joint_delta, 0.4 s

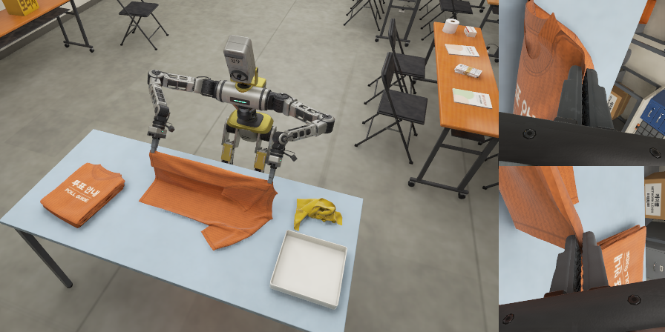R joints 127 65 -124 109 -109 54 -38, 548 -317 216, 69 0 -72, 72 0 69, 4. L joints 101 68 -91 110 65 -65 -42, 548 313 216, 70 0 -72, 72 0 70, 3. Torso joints 354. Base. Camera 1590 555 1430, -66 -22 -72, -32 95 1

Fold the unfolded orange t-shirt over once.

R458565513584433521537502 L469556482583466513537497
